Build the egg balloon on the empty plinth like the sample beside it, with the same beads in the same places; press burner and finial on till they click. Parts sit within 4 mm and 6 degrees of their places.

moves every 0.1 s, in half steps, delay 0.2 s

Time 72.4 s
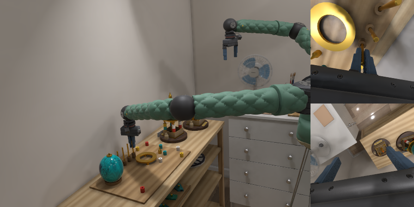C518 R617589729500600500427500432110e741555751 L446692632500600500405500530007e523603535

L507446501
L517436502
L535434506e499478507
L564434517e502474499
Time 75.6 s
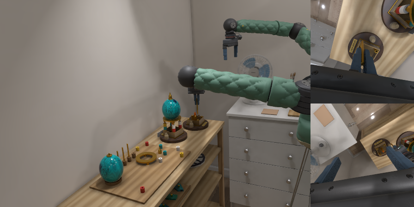C518 R618589730500600500427500432110e740555751 L559665730500600500405500531007e540585606

L529538580e555548595
L520538560
L510530534
L501514511
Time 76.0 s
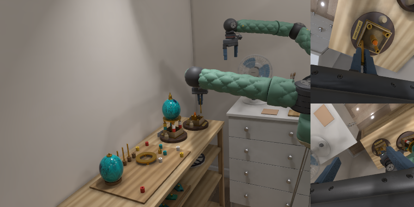C518 R618589730500600500427500432110e740554751 L566674747500600499405500531007e550592623

hold
hold
hold
hold
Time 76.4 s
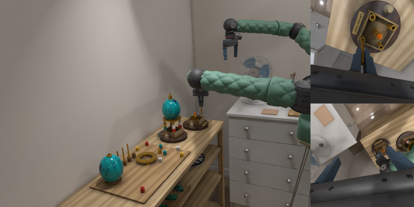C518 R617589729500600500427500432110e740554751 L566676749500600500405500531007e551593625

hold
L497496495
L496496493
hold
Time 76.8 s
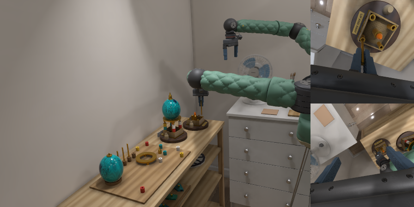C518 R618589730500600500427500432110e740554751 L566676749500600500405500531007e551593625

hold
hold
Re487500505 L503504498e510512517
L503512498
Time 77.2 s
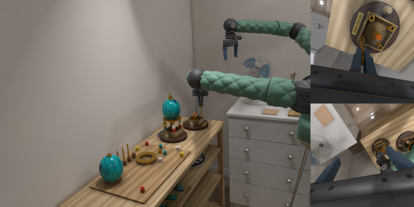C518 R618589729500600500427500432110e740554751 L566676748500600500405500531007e550593624

L501516497
L500522496
L498524497
L500530496
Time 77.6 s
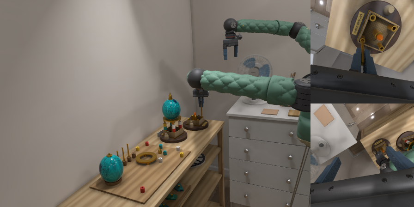C518 R618589730500600500427500432110e740553751 L566679749500600500405500531007e550595625

L501534497
L501530497
L503524496e513526516
L500514496
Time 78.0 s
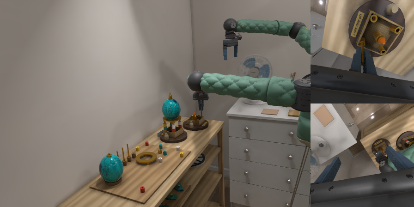C518 R618589730500600500427500432110e741553751 L566687749500600500405500531007e551599626

hold
hold
hold
hold
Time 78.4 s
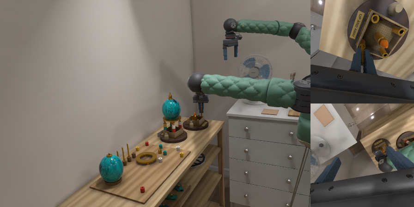C518 R618589730500600500427500432110e740554751 L566689749500600500405500531007e551599626

L501498497500500500519
hold
hold
hold
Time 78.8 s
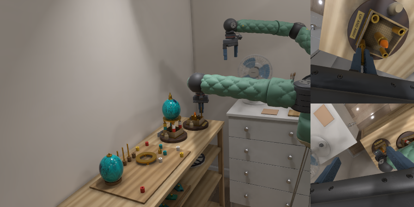C518 R618589730500600500427500432110e740554751 L566689749500600500405500531026e551600626

L501484497
L501460497
L500438496
L499428494e506476503
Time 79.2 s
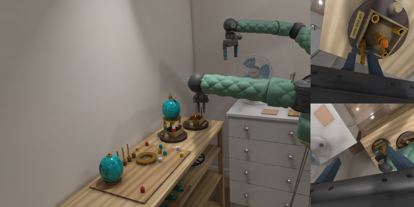C518 R618589730500600500427500432110e740554751 L566686749500600500405500531026e551598626

L494430476
L485436449
L474448421
L466456402e455480424
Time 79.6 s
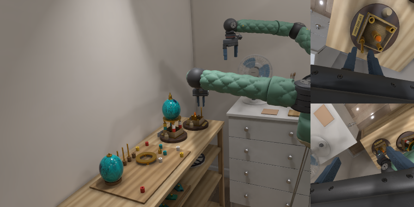C518 R618589730500600500427500432110e740554751 L564672742499600500405499531026e547590620

L460464396e457480419
L455468395e458484411
L453472398e461494414
L450476397e464498415
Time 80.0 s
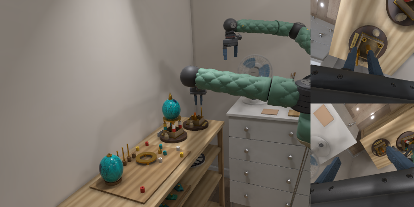C518 R617589729500600500427500432110e740554751 L557665724500600501405499531026e537584600

L445478398e467500413
L440480401e472500413
L437484403e476506415
L436484405e479508418
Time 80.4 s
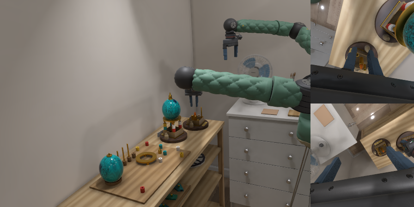C518 R618589729500600500427500432110e741554751 L546661704500600501405500531026e530581579

L433486404e482510418
L432488407e486510421
L431492413e489514426
L427492415e492514431
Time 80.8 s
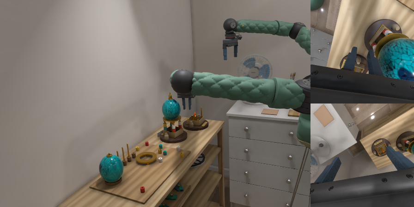C518 R617589729500600500427500432110e741554751 L530659682500600501405500531026e526581559

L423494415e493518430
L422498418e496514440
L418500418e498516439
L420500423e500516450
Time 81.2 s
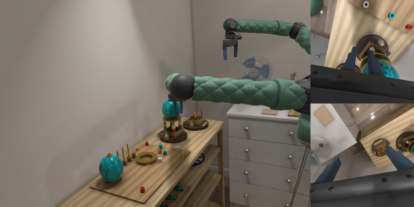C518 R617589729500600500427500432110e740554751 L514659665500600500405500531026e525584541

L418502427e500518459
L413504430e501516465
L412506432e501518472
L410508433e500518479
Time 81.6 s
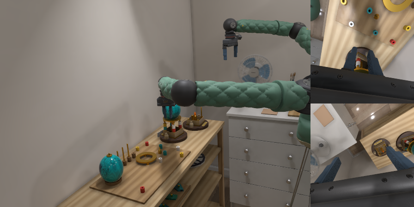C518 R617589729500600500427500432110e740554751 L498660652500600500405500531026e525586528

L409510436e499516487
L409512439
L406514442
L404516446
